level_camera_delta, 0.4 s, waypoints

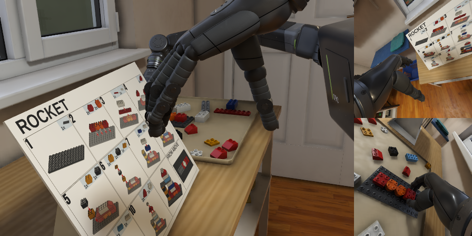R -90 364 1168, 0 100 0, -39 0 -92, 25, tips 15 26 124, 24 66 125, 7 67 125, -10 42 56, -22 42 51. L 37 127 364, 0 100 0, 100 0 -10, 96, tips 15 12 123, 21 -106 124, 4 -106 125, -13 -107 122, -28 -104 102. Base. Camera 406, -1 32 95, 100 3 0

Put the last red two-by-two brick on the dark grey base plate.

R499501499497504500486t504533487i497482494m499484494r500500500l500500500 L500500500 B500500500
